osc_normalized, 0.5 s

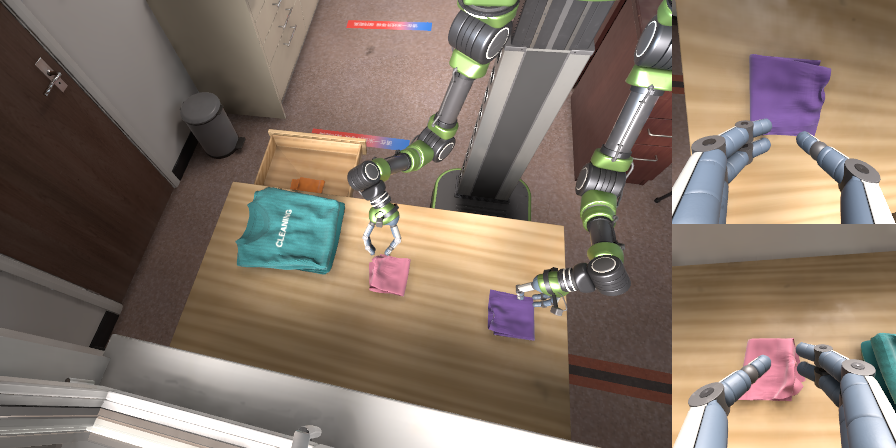R 570 -402 922, 70 1 -71, 3 -100 2, 27, tips 0 -23 146, 12 21 147, -12 21 147. L 625 43 876, 10 -19 -98, 0 -98 19, 27, tips 0 22 145, 12 -21 146, -12 -22 146. Base. Camera 1013 -312 2022, -41 -20 -89, -22 97 -11

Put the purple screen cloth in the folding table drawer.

[0.000, 0.000, 0.000, 0.000, 0.000, 0.000, 0.57, 0.000, 0.000, 0.000, 0.000, 0.000, 0.000, 0.000, 0.000, 0.000, 0.160, -0.091, -0.266, -0.184, 0.122, -0.013, 0.57, 0.000, 0.000, 0.000, 0.000, 0.000, 0.000, 0.000, 0.000, 0.000, 0.000, 0.000, 0.000]
